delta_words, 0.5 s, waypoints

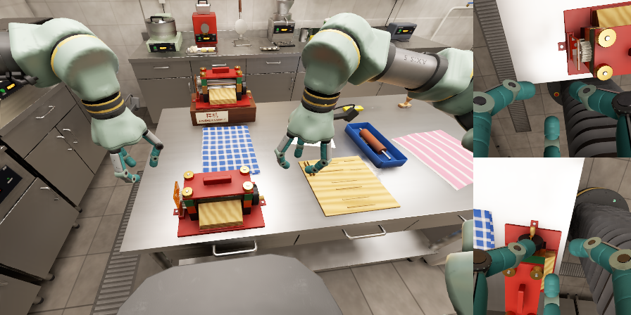R 147 324 313, -1 100 0, -25 0 -97, 42, tips 0 -29 146, 25 14 147, -25 14 146. L -228 328 299, 0 100 0, 87 0 50, 42, tips 0 29 147, 25 -14 146, -25 -15 146. Base. Head -7 45. Camera 576, 0 71 71, 100 0 0

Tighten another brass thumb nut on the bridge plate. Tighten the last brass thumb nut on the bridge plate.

R right 74 up 18 near 3 ccw 51 open 1t500500500i500500500m500500500 L left 71 up 20 near 47 ccw 62 close 1t500500500i499500500m500500500 B500500500
